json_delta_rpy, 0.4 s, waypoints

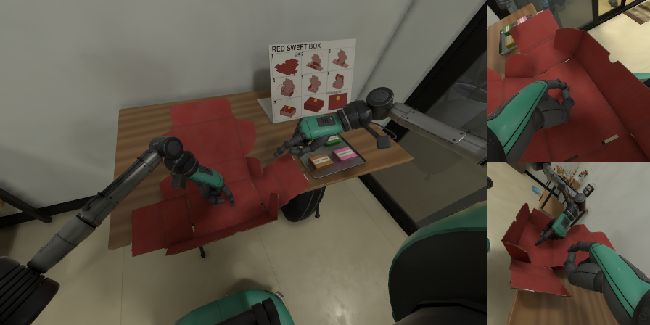R 439 -312 846, 10 24 -97, 29 92 26, 0, tips 33 78 95, 29 110 121, 5 40 64, -10 38 59, -22 38 55. L 426 -51 717, -27 15 -95, 3 99 15, 0, tips 33 -78 94, 29 -110 121, 5 -40 64, -10 -37 59, -22 -37 54. Base. Head -20 41. Camera 151 -27 1246, 58 -25 -77, -33 -94 6

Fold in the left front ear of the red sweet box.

{"right": {"position": {"x": 10.0, "y": 16.5, "z": 8.1}, "rotation": {"roll": -2.6, "pitch": 1.1, "yaw": 2.1}, "thumb": {"thumb_x": 0.7, "thumb_y": 1.2, "thumb_z": -0.1}, "index": {"index_x": 0.1, "index_y": 0.0, "index_z": 0.0}, "middle": {"middle_x": 0.0, "middle_y": 0.0, "middle_z": -0.1}, "ring": {"ring_x": 0.0, "ring_y": -0.4, "ring_z": -0.2}, "little": {"little_x": 0.2, "little_y": 0.0, "little_z": -0.1}}, "left": {"position": {"x": -1.0, "y": 3.4, "z": -10.5}, "rotation": {"roll": 3.1, "pitch": -0.2, "yaw": -0.2}, "thumb": {"thumb_x": -0.1, "thumb_y": -0.8, "thumb_z": 0.8}, "index": {"index_x": -4.2, "index_y": 6.0, "index_z": 2.0}, "middle": {"middle_x": 0.0, "middle_y": -0.1, "middle_z": 0.6}, "ring": {"ring_x": -0.1, "ring_y": -0.1, "ring_z": 0.8}, "little": {"little_x": -0.7, "little_y": -0.4, "little_z": 0.9}}, "base": {"forward": -0.2, "left": -0.3, "turn_left": 0.0}}
